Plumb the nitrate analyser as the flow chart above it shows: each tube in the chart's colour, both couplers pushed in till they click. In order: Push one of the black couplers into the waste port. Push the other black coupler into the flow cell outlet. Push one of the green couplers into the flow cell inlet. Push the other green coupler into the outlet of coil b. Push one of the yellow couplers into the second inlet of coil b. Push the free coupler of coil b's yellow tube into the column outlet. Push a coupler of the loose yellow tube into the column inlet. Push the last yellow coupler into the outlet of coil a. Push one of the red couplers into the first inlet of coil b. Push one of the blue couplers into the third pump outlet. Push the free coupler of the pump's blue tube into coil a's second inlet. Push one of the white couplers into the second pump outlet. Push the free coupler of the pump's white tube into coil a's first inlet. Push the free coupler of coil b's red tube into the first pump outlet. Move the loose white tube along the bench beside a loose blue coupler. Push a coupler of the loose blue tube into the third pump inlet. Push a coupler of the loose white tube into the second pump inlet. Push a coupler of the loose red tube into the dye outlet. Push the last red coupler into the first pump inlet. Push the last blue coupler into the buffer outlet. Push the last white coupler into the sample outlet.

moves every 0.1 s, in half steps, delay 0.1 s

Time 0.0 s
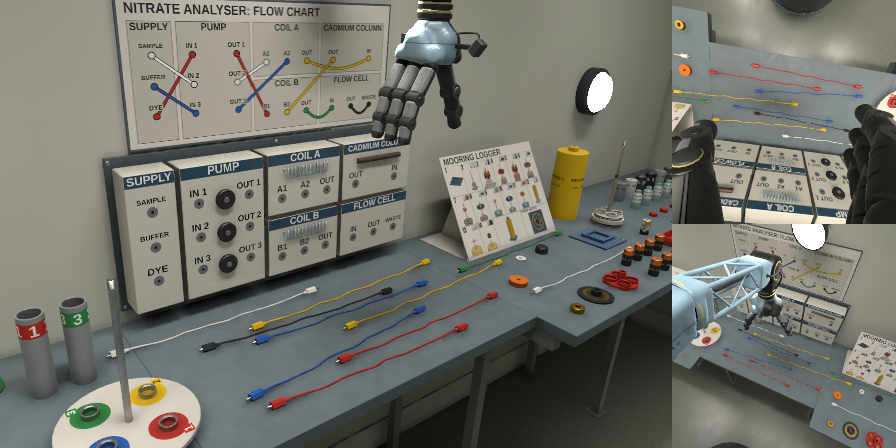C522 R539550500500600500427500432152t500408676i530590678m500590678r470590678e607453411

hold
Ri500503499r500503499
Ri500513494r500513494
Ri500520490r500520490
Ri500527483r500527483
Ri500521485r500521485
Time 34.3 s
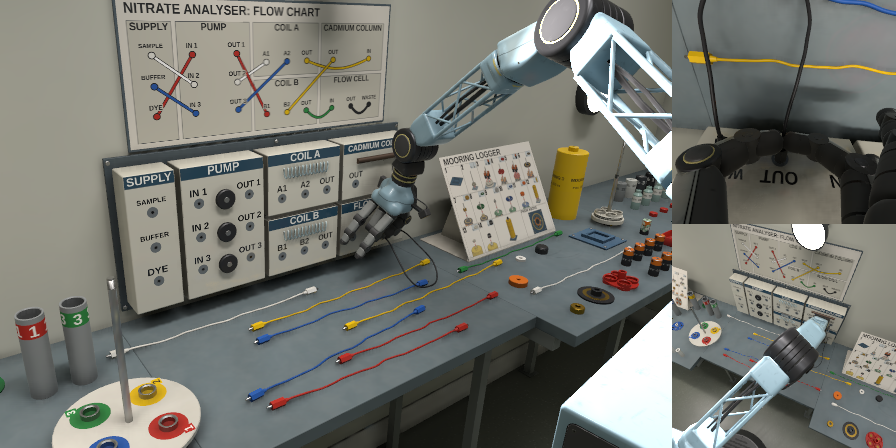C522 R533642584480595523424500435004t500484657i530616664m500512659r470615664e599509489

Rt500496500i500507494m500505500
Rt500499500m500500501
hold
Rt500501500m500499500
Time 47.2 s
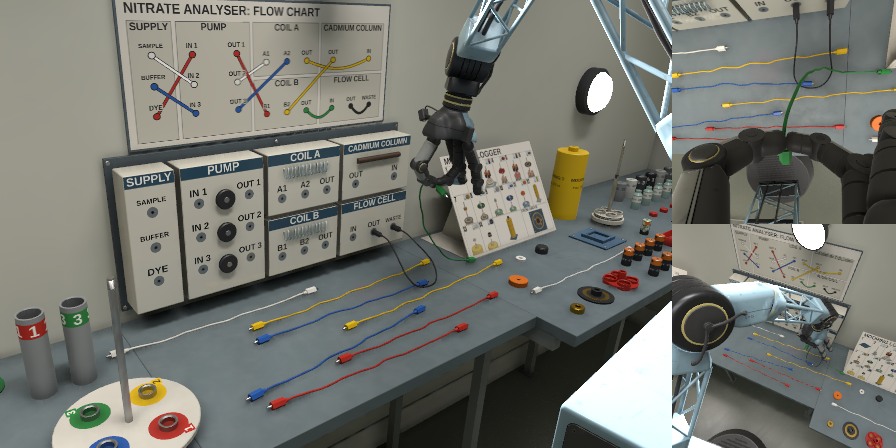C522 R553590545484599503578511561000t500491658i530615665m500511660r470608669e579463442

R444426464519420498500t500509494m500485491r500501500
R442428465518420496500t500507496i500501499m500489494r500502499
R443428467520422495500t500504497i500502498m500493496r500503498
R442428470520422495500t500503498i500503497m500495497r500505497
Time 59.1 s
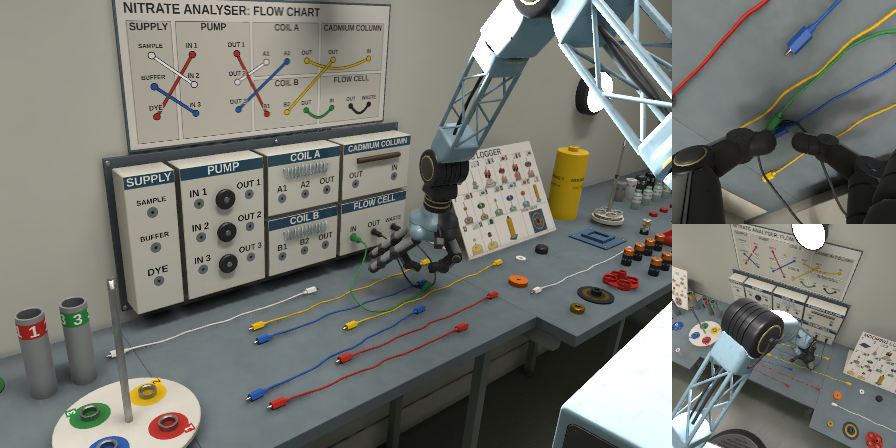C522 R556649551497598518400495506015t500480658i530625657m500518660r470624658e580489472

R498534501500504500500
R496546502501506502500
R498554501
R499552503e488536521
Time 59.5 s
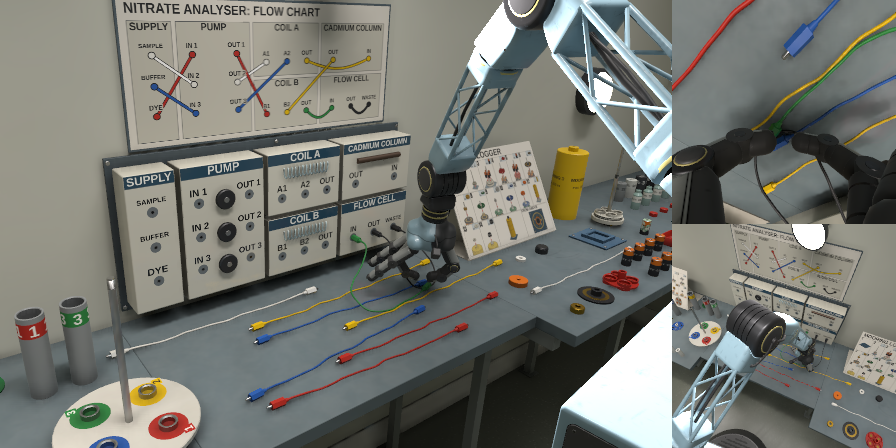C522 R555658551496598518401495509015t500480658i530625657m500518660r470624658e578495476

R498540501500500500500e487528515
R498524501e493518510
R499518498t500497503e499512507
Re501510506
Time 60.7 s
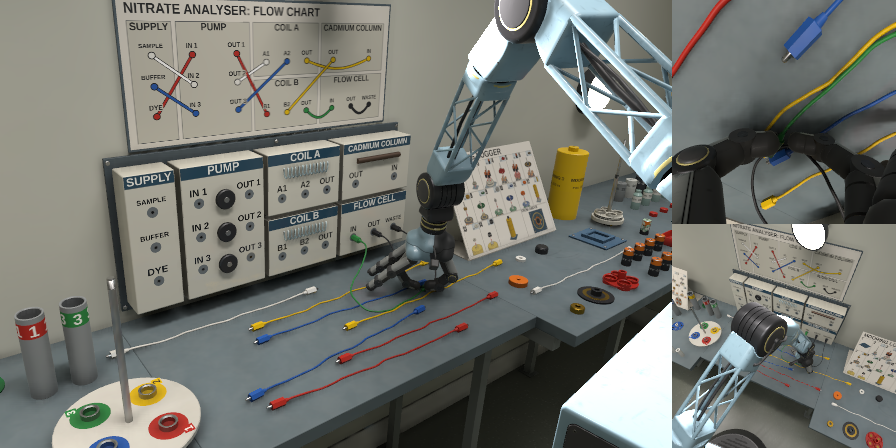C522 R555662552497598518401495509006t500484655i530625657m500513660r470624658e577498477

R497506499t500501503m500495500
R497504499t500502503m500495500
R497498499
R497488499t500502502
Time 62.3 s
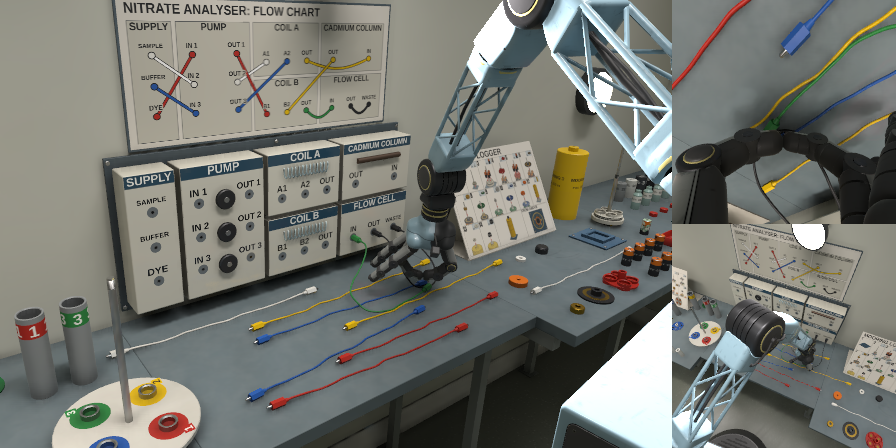C522 R555654552496598517401495509001t500485657i530619662m500510660r470618662e578493474

hold
Rt500497500
Rr500502499
Rt500499500i500501500
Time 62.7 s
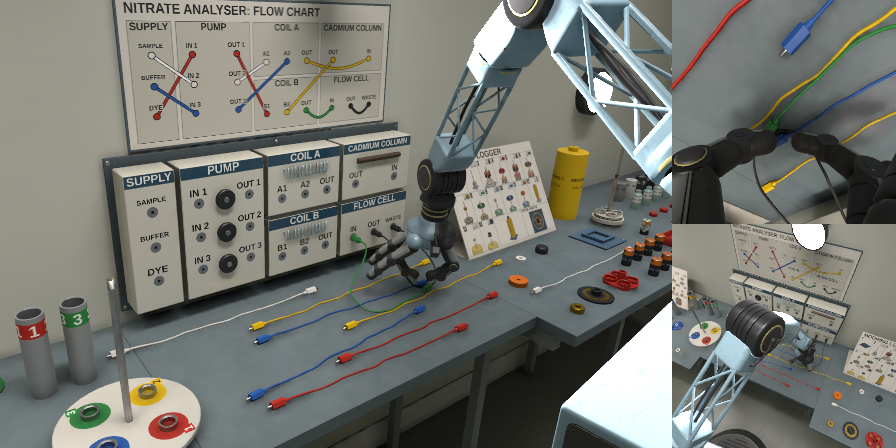C522 R555654552496598517401495509015t500480657i530624657m500519661r470625657e578493474

R500496500
R500484500
R502472499
R502466499
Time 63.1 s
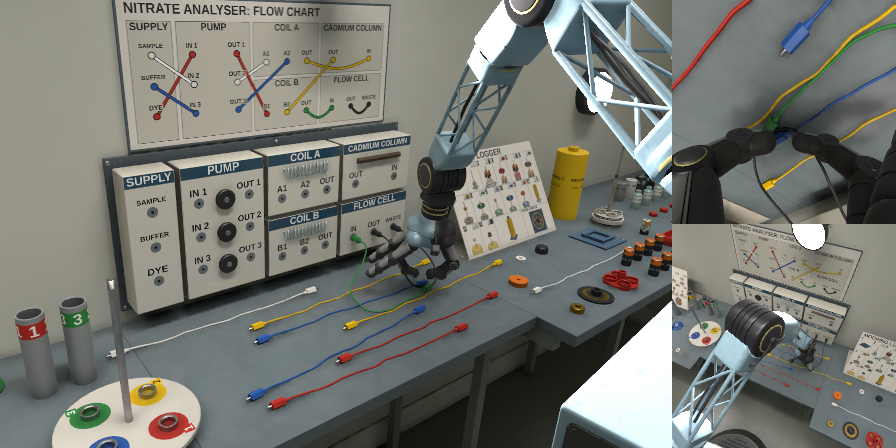C522 R555651552496598518401495509016t500479658i530625657m500519661r470625657e579491473

R502472499
R501484502
hold
hold
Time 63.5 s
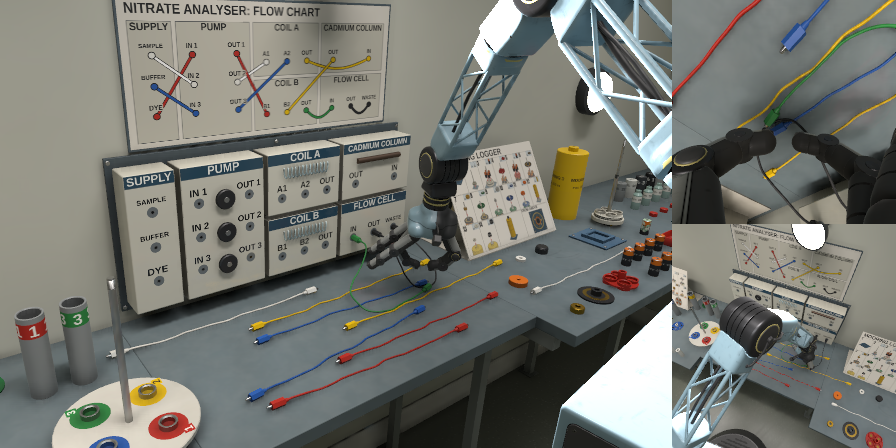C522 R555648552496598518401495509016t500479658i530625657m500519661r470625657e580489471

hold
R499508498
R499518498
R497536497500502500500
R497550497
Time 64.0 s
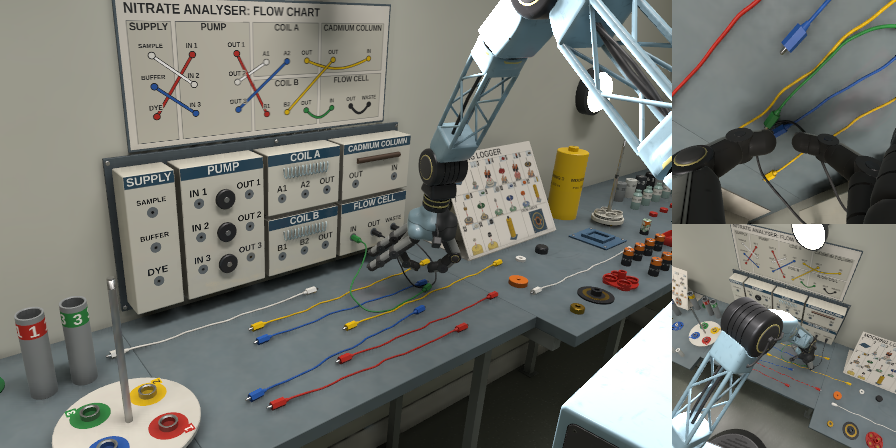C522 R555650552496598517401495509016t500479658i530625657m500519661r470625657e579491473

R498560496
R499558498
R499542498
R499526498
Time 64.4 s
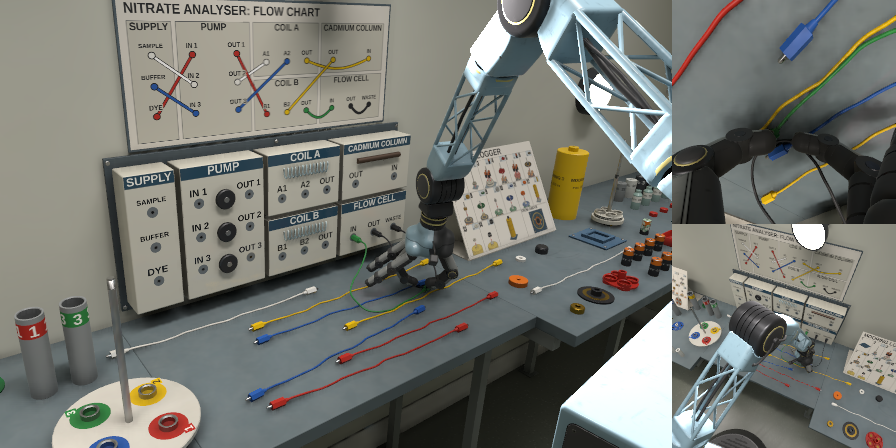C522 R555662551497598517401495510015t500480656i530625657m500519661r470625657e577498477

R499520498
Rt500497504
Rt500496506
Rt500495507
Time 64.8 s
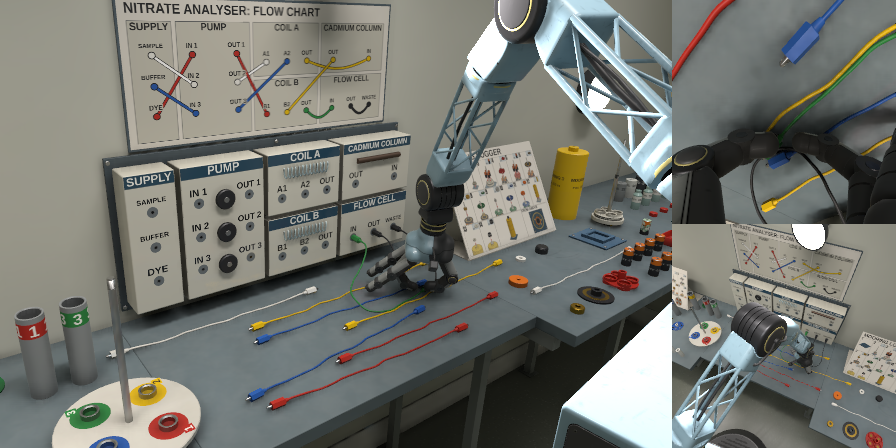C522 R555663551497598518401495510013t500483653i530625657m500519661r470625657e576499477

Rt500494508
R497510499t500493509
R497498499t500492509
R497480499t500492509
R500456500t500492508
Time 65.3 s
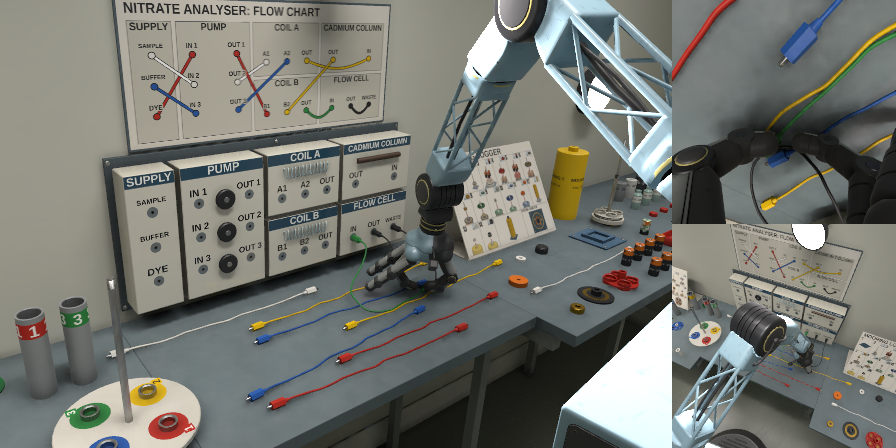C522 R555661551497598518401495510015t500480658i530625657m500519661r470625657e576497476

R500438500e508460474
R500440500t500502498
R499460498t500504495
R500482500t500505495
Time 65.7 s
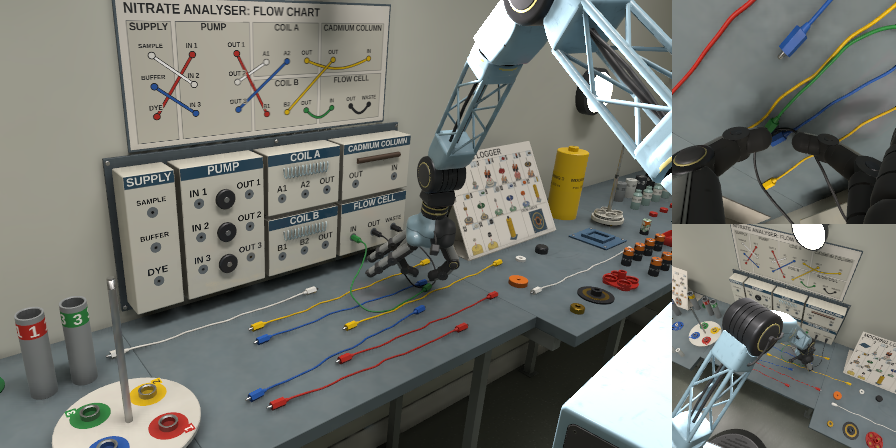C522 R555651551496598518401495510020t500476662i530625657m500519661r470625657e578490471

hold
hold
hold
R500508500
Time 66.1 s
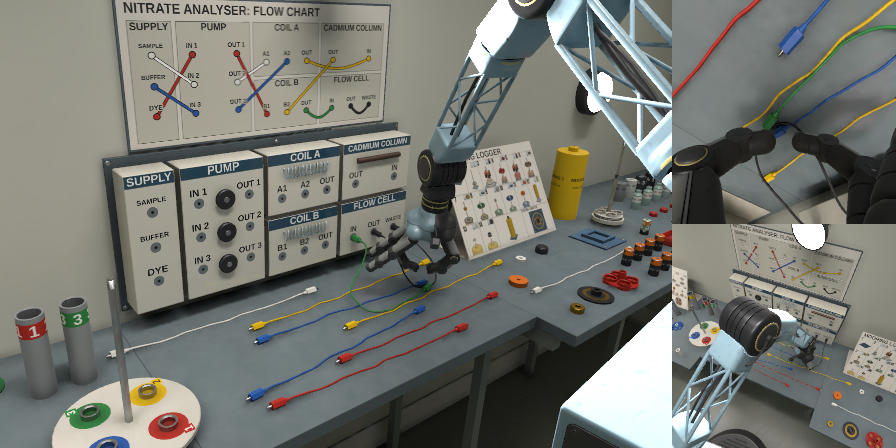C522 R555649551497598518401495510016t500479658i530625657m500519661r470625657e578489471

R500518500500502500500
R501534502
R501546502500504500500
R502554499
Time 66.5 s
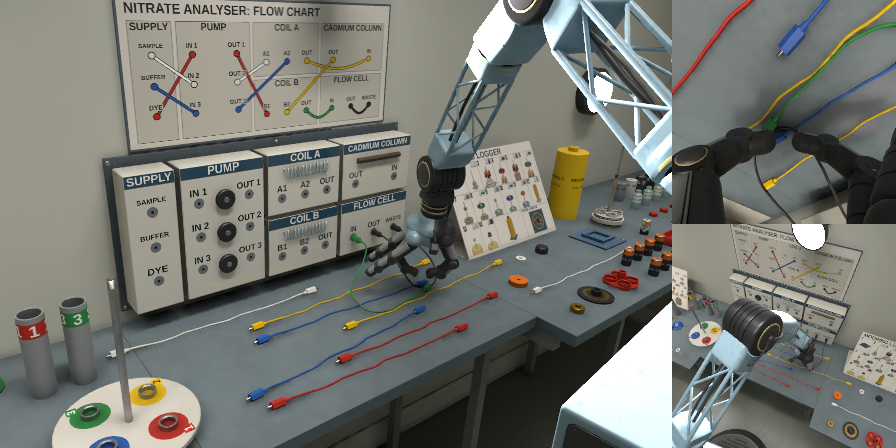C522 R555655551497598517401495512016t500479658i530625657m500519661r470625657e577494474

R500552500
R500540500
R500526500
R497520499
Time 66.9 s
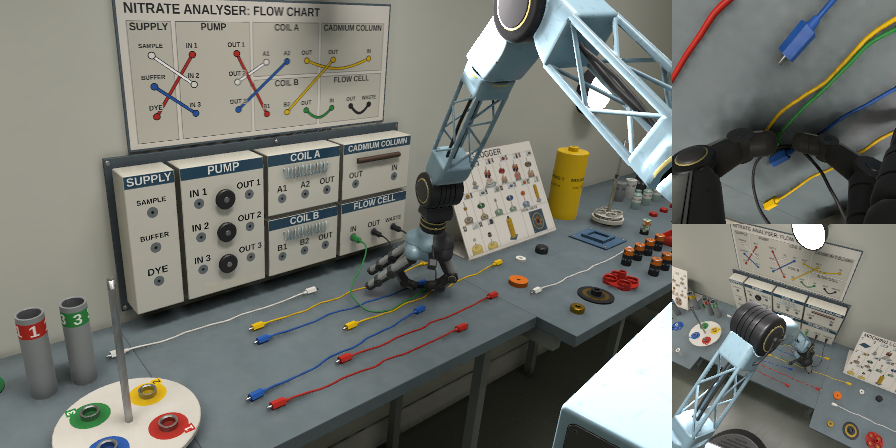C522 R555662551497598518401495513014t500482654i530625657m500519661r470625657e576499477

Rt500497504
Rt500496506
Rt500495507
R496512500
R496502500t500494508
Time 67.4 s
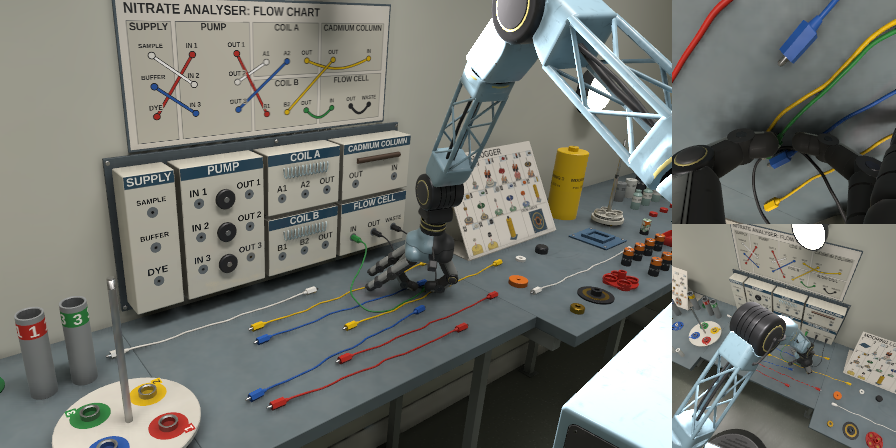C522 R555662551497598518401495513013t500482654i530625657m500519661r470625657e575499477

R498486501t500494508
R499460503t500494508
R501440502t500495505
R500438500t500500499
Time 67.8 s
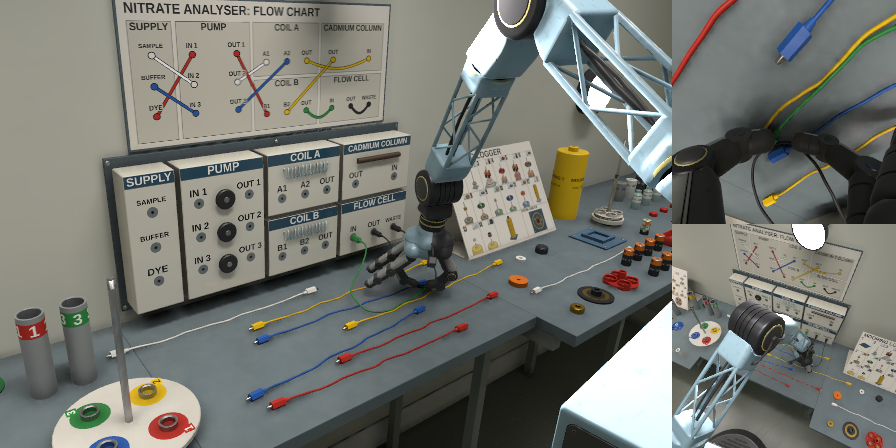C522 R555657552497598518401495512019t500476662i530625657m500519661r470625657e577494474

R499456498t500503496
R500480500
R500492500t500502497
hold
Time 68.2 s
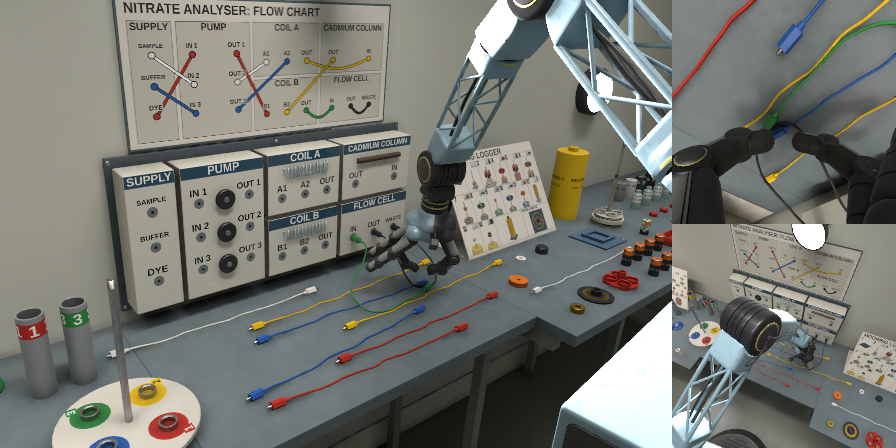C522 R555649551497598518401495512017t500478659i530625657m500519661r470625657e578490471

hold
R500508500
R502518499
R502534499500502500500
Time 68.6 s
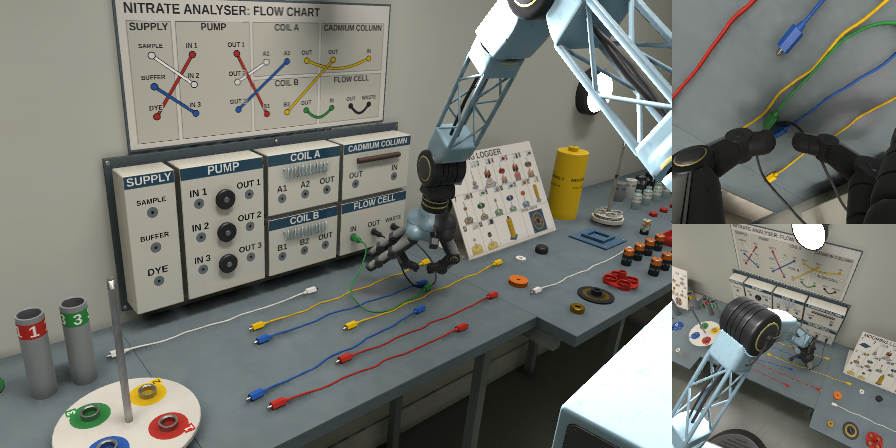C522 R555650551497598517401495512016t500479658i530625657m500519661r470625657e578491472

R500546500
R500554500
R500552500
R502540499
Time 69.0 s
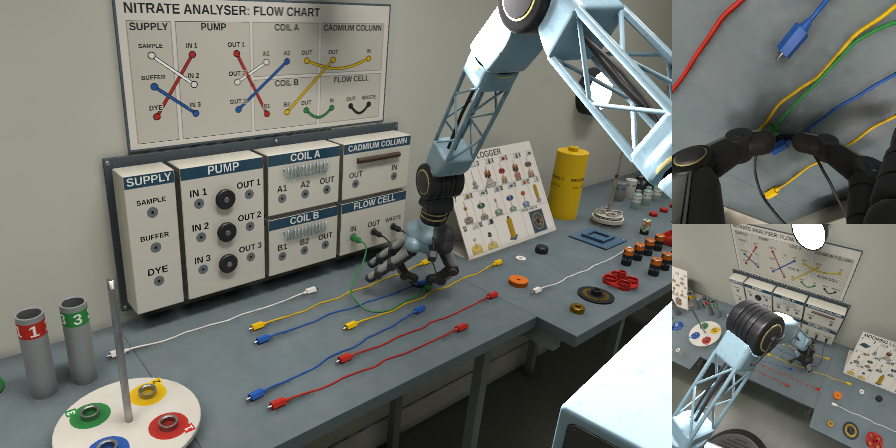C522 R555660551497598517401495513016t500479658i530625657m500519661r470625657e576498476

R500524500
R499518498t500498503
R498516501
Rt500496506
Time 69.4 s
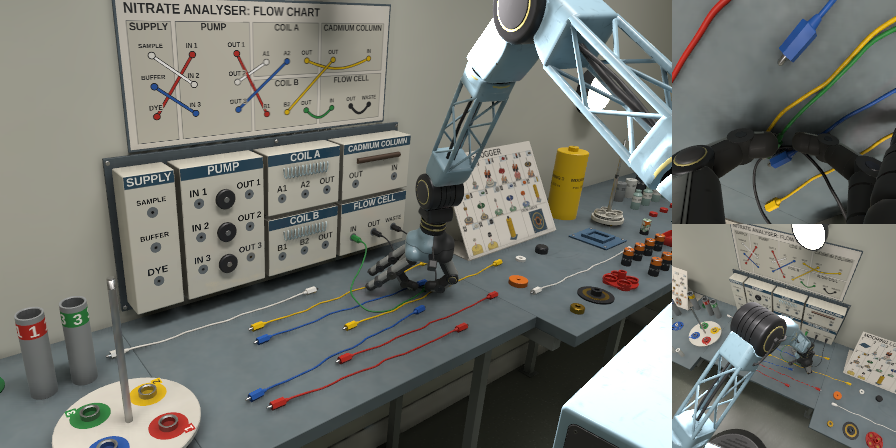C522 R555663551497598518401495513013t500482653i530625657m500519661r470625657e576499477

Rt500496507
R497512499t500495508
R497500499t500494508
R497486499t500493509
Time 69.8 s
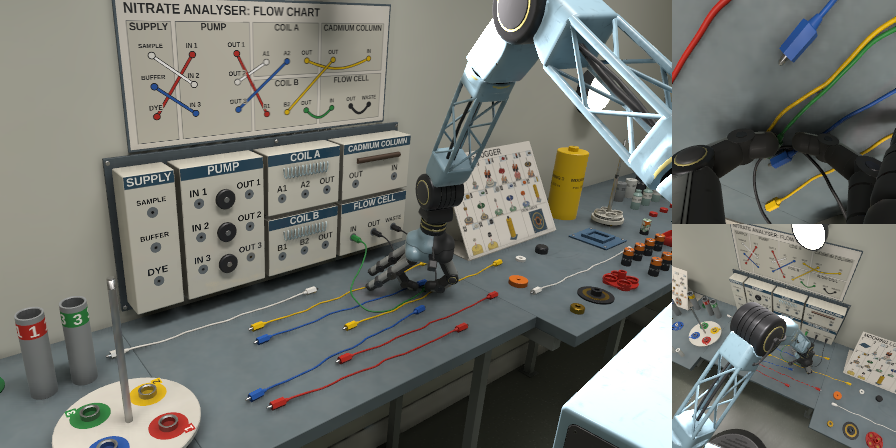C522 R555662551497598518401495513013t500482654i530625657m500519661r470625657e576498477

R498460501t500493508
R500438500e505460473
R501436502t500500499
R500456500t500503496
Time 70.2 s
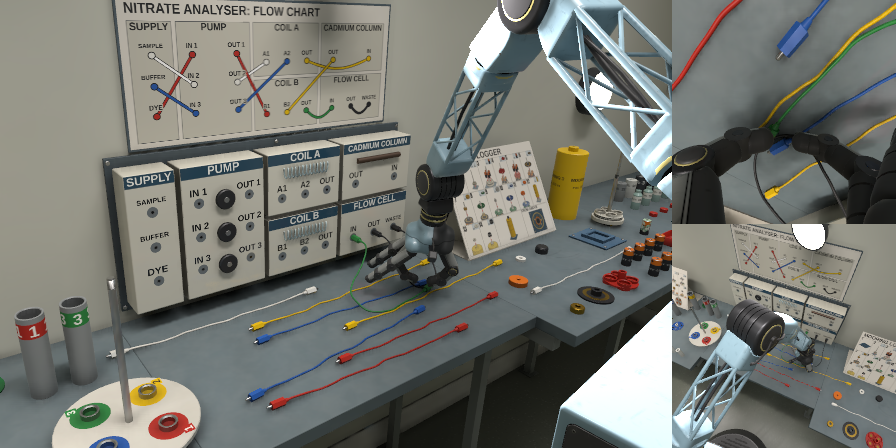C522 R555653551497598518401495513020t500476663i530625657m500519661r470625657e577491472

R500480500
Rt500502497
hold
hold
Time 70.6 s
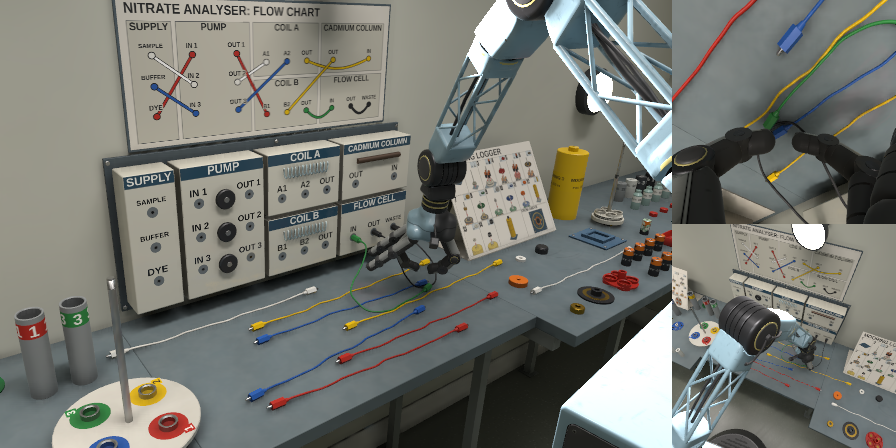C522 R555649551497598518401495513016t500479658i530625657m500519661r470625657e577490471

R503508501
R502518499
R500534500500498500500
R500546500500496500500
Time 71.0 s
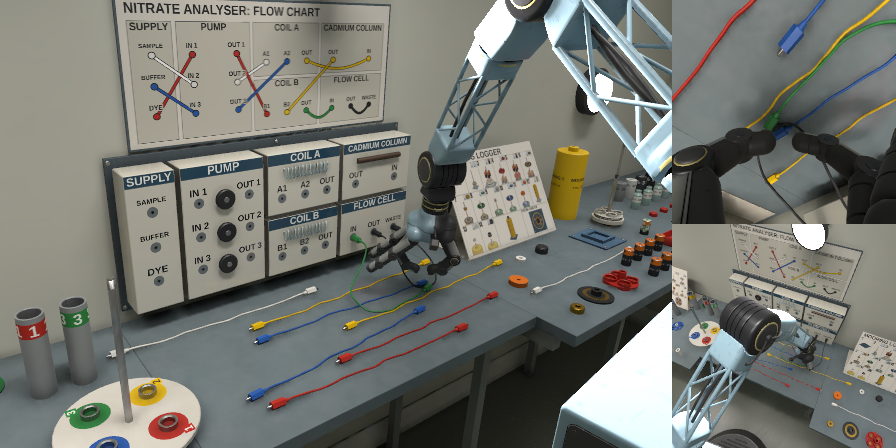C522 R555652551497598518401495513016t500479658i530625657m500519661r470625657e577492473

R500554500500496500500
R500552500
R499540498
R499524498
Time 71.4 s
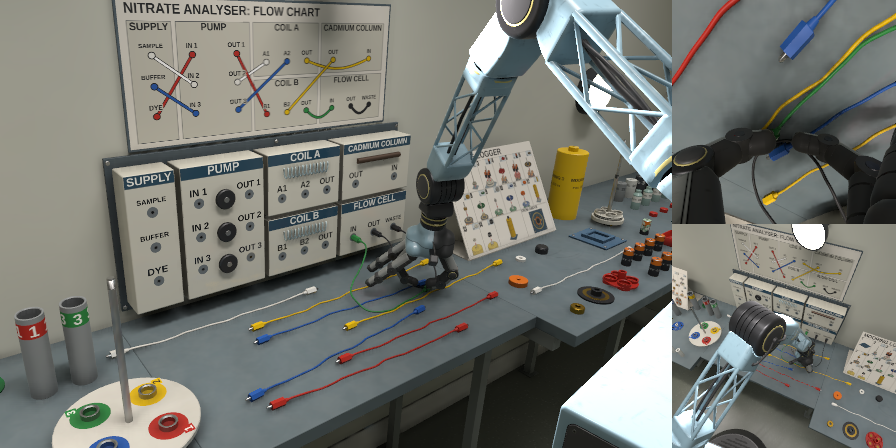C522 R555662551497598517401495511015t500480656i530625657m500519661r470625657e576498477

R497520499t500498503
hold
Rt500497506
Rt500496507
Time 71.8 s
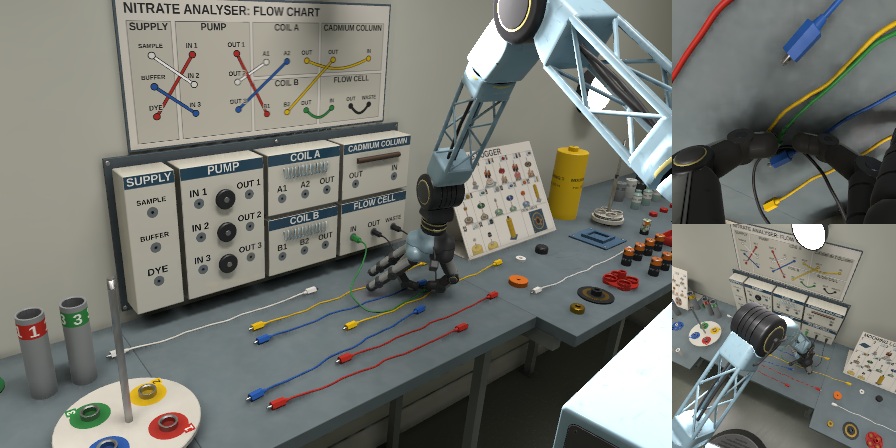C522 R556662551497598518401495511013t500482653i530625657m500519661r470625657e576499477

R495512498t500495508
R495502498
R496486500t500494509
R498462501t500494508
R501440502
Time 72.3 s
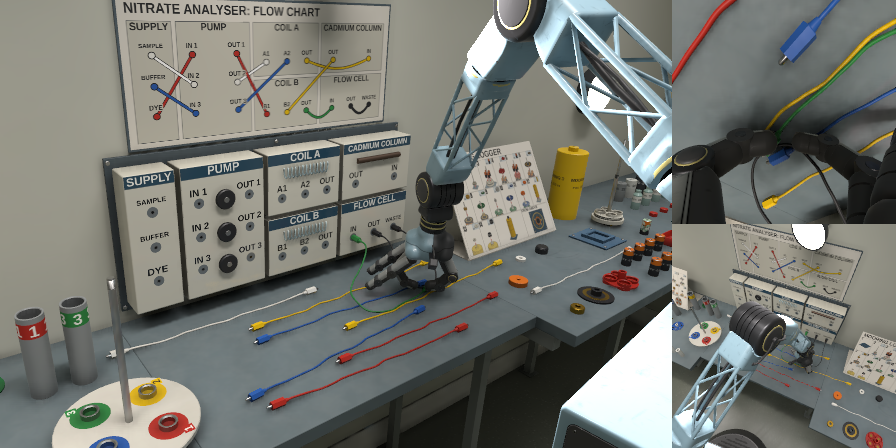C522 R555660551497598518401495511017t500478660i530625657m500519661r470625657e576496475

R502436499t500500499
R500456500t500503496
R500480500t500503496
Rt500502497
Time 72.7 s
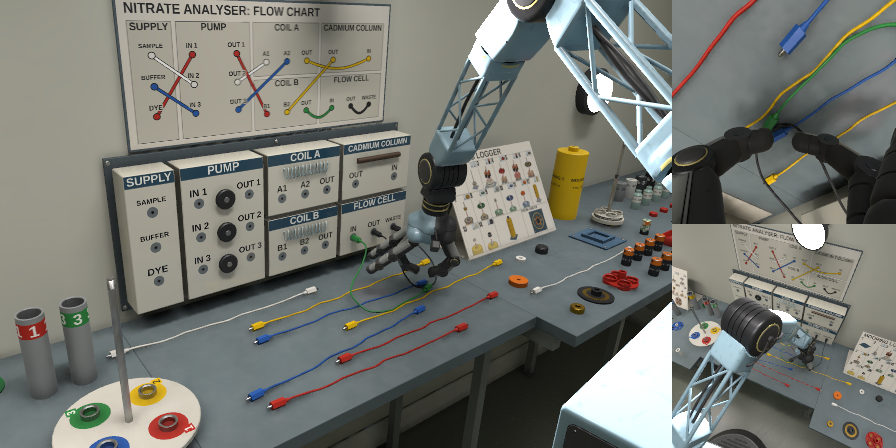C522 R555650551497598518401495511018t500478660i530625657m500519661r470625657e578490471

hold
hold
R500508500
R499516498
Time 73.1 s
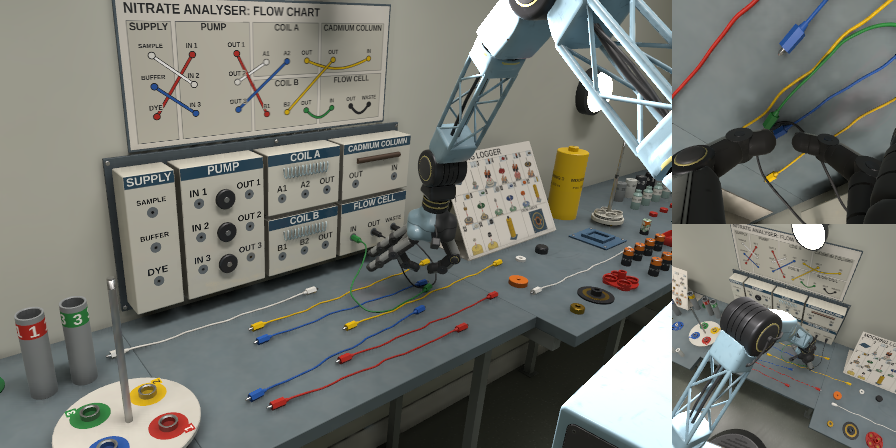C522 R555650551497598518401495511016t500479658i530625657m500519661r470625657e578490472

R499532498500498500500
R497546499
R499554498
R500552500
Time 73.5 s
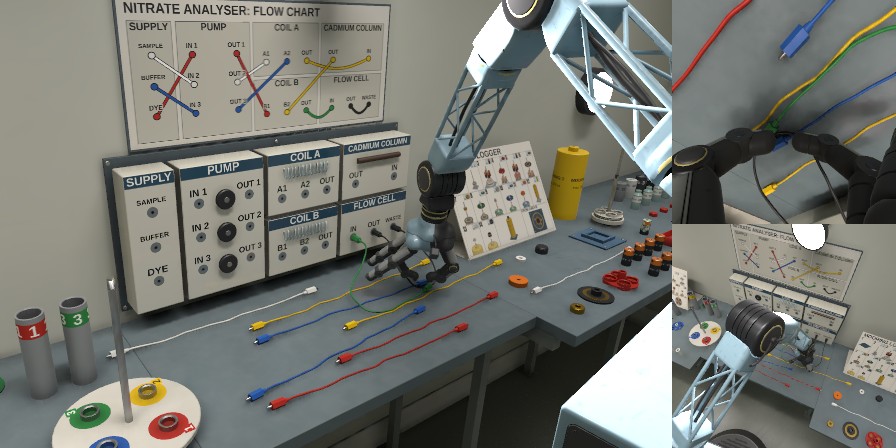C522 R555658551497598517401495510016t500479658i530625657m500519661r470625657e577495475

R500540500
R500526500
hold
R497516499t500497504
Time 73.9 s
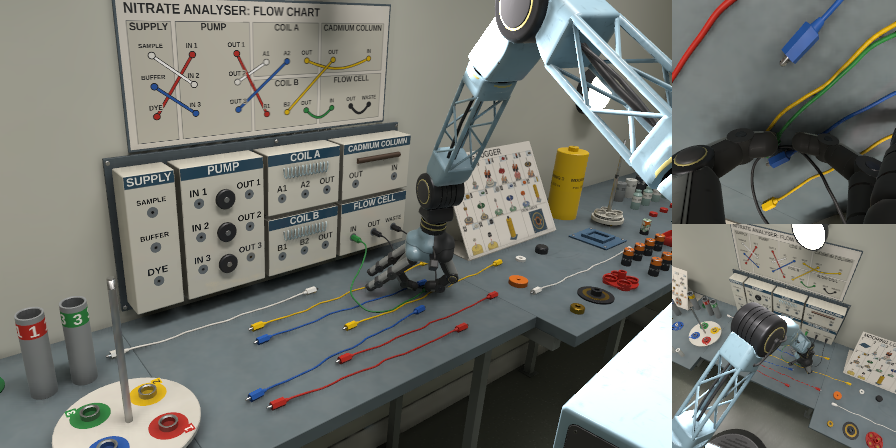C522 R555662551497598518401495510013t500482654i530625657m500519661r470625657e576498477

hold
Rt500496506
R496512500t500495507
R496502500t500495508
R496486502t500494509
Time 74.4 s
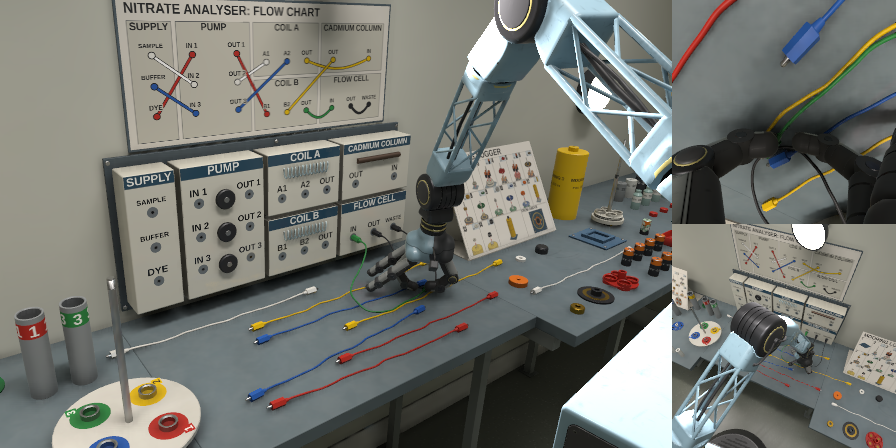C522 R555662551497598518401495510014t500482654i530625657m500519661r470625657e576498477

R498460501t500494508
R500438500
R500436500t500500499
R500456500t500503496
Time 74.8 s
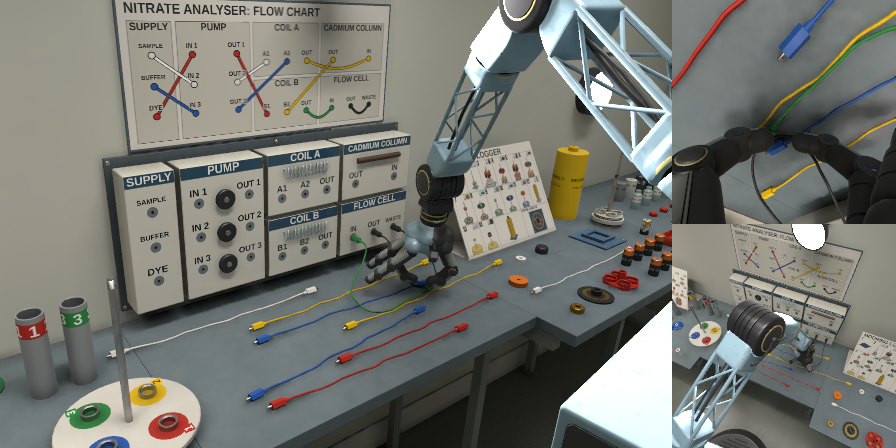C522 R555653551496598518401495510019t500476663i530625657m500519661r470625657e578491473

R502482499t500503496
Rt500502497
R500498500
Re492500497
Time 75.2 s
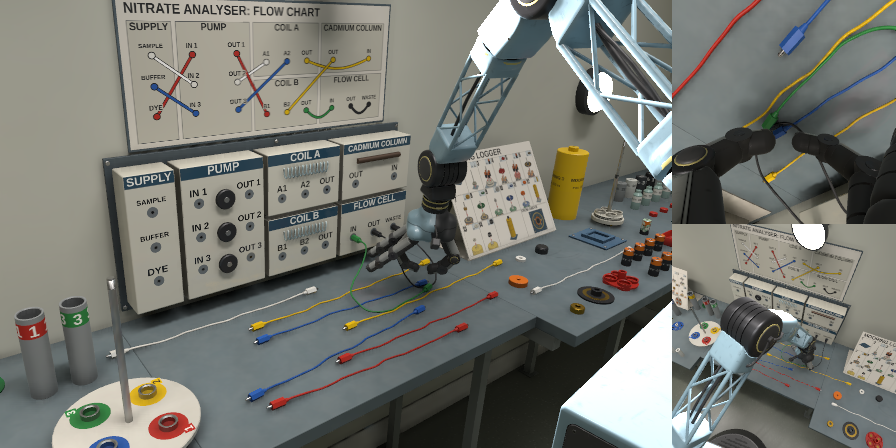C522 R555649551496598517401495510016t500479658i530625657m500519661r470625657e579490472

hold
hold
R500508500
R502518499
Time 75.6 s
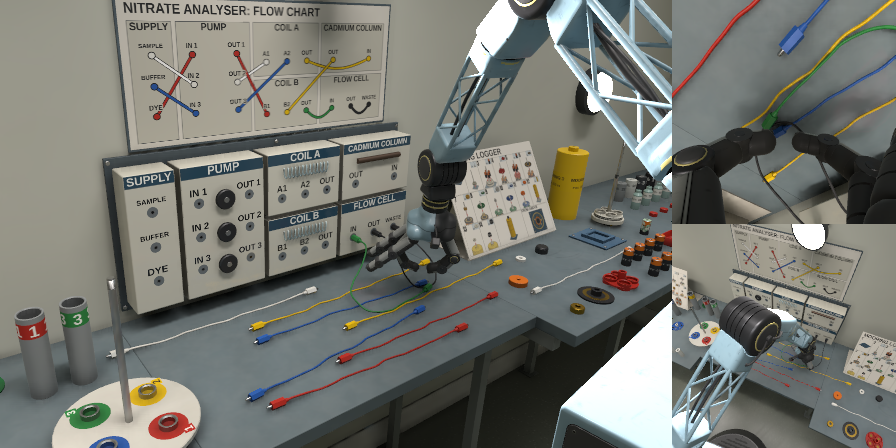C522 R555649551496598517401495510016t500479658i530625657m500519661r470625657e578490471

R500534500
R500546500500502500500
R502554499
R500552500
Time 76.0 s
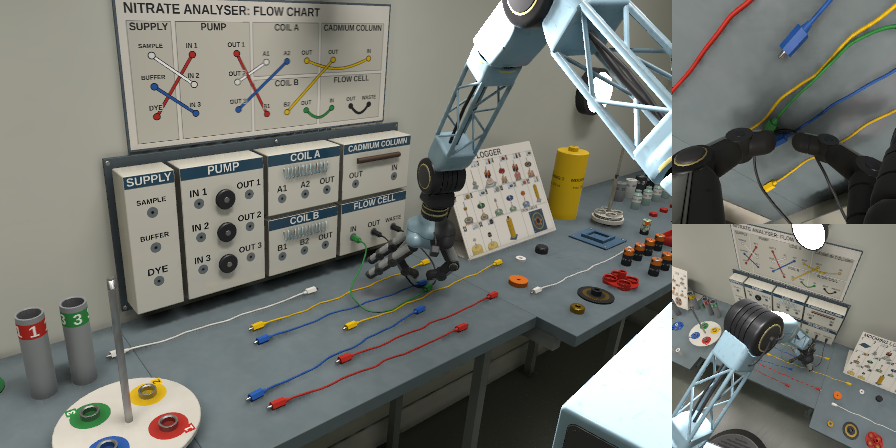C522 R555657551497598517401495511016t500479658i530625657m500519661r470625657e577495475

R500540500
R500526500
Rt500498503
R498516501500500500500
